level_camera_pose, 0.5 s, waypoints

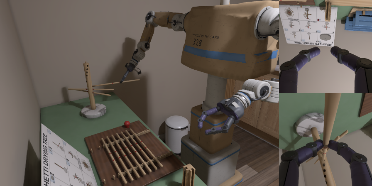R -151 433 1235, -58 73 -36, 15 -34 -93, 4, tips 0 -11 145, 0 10 146. L 206 370 529, -84 44 -33, 41 11 -91, 18, tips 0 17 146, 0 -17 146. Base. Camera 654, -2 39 92, 100 5 0
R462608559442573464515466407004t500500500i500500500 L551592382416544467541511409018t500500500i500500500 B500500500

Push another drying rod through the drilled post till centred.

R431610554439571463516465408000t500510496i500485493 L551592382416544468541511409019
